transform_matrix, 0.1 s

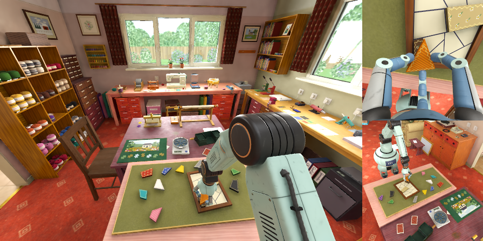R 462 31 83, 8 1 -100, -32 -95 -3, 39, tips 0 -28 147, 24 13 147, -24 13 147. Base. Head -6 30. Camera 58 201 794, 86 -9 -50, -10 -99 0
matrix: 0.945 -0.317 0.082 0.462 -0.319 -0.948 0.009 0.031 0.075 -0.034 -0.997 0.083; gripper: 0.039; thumb: 0.000 -0.028 0.147; index: 0.024 0.013 0.147; middle: -0.024 0.013 0.147
base: 0.000 0.000 0.000
head: -0.102 0.521

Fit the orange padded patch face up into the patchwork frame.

matrix: 0.886 -0.463 0.029 0.463 -0.463 -0.886 -0.003 0.004 0.028 -0.011 -1.000 0.078; gripper: 0.024; thumb: 0.000 -0.025 0.146; index: 0.021 0.011 0.146; middle: -0.020 0.011 0.145
